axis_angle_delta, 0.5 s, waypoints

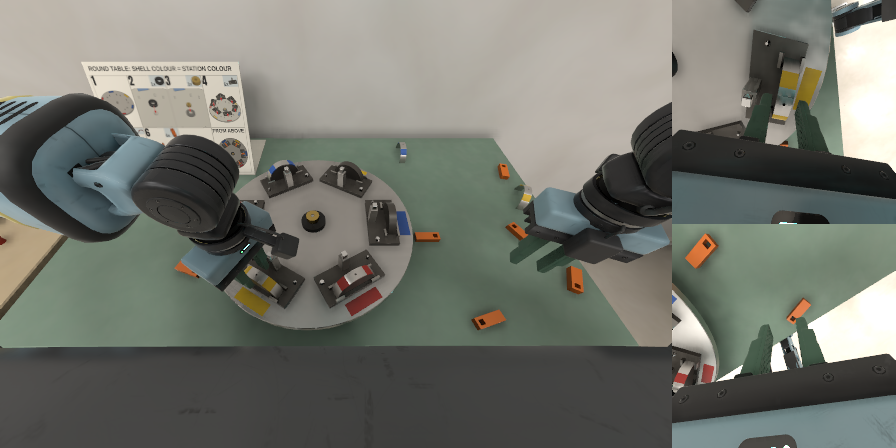R 344 -312 993, 0 0 -100, -40 -92 0, 29. L 340 140 955, 1 1 -100, -87 50 0, 29. Base. Head 0 54. Camera 181 0 1316, 59 0 -81, 0 -100 0

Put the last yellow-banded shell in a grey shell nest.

right position: 0.0 0.0 -0.1; rotation: 0.40 -0.91 0.07 0.1
left position: 0.1 3.1 4.0; rotation: -0.01 -0.01 -1.00 20.2
base: 0.0 0.0 0.0
